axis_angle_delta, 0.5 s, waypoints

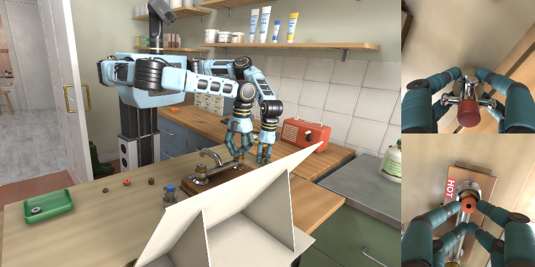R 544 -28 116, 0 0 -100, 100 5 0, 20, tips 18 -17 131, 19 19 131, -19 5 131, -19 -7 131. L 573 148 36, 0 0 -100, -36 93 0, 21, tips 18 19 130, 19 -18 130, -19 -17 130, -19 18 130. Base. Camera 914 -685 446, -60 72 -34, 76 65 5

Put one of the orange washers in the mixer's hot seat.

right position: 0.0 0.0 -0.2; gripper: 0.5; thumb: 0.0 0.4 -0.1; index: 0.0 -0.7 -0.2; middle: 0.0 -0.8 -0.3; ring: 0.0 0.8 -0.3
left position: 0.0 0.0 0.1; rotation: 0.99 -0.16 -0.02 0.1; gripper: 0.6; thumb: -0.1 -1.5 -0.5; index: 0.3 2.6 -1.2; middle: 0.3 2.6 -1.3; ring: 0.3 -2.6 -1.3
base: 0.0 0.0 0.0
